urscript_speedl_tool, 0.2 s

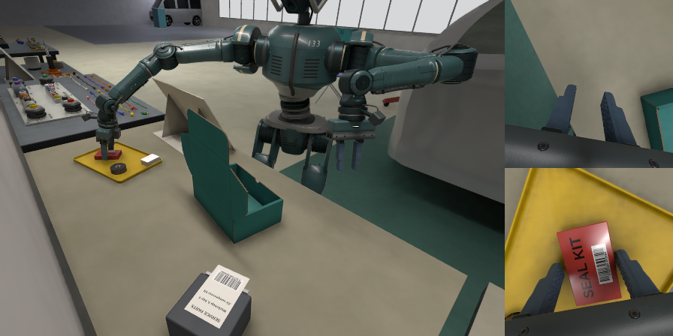R -575 530 991, -21 98 -1, -10 -1 99, 64. L 261 351 622, 4 97 -23, -99 2 -12, 32. Base. Camera 554, 2 51 86, 100 -3 0

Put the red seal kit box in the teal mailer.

speedl(in_tool([0.000, 0.000, 0.000, 0.00, 0.00, 0.00]), a=5) # right
rq_move(135) # right
speedl(in_tool([0.000, 0.000, 0.000, 0.00, 0.00, 0.00]), a=5) # left
rq_move(182) # left
set_base([0.000, 0.000, 0.00])
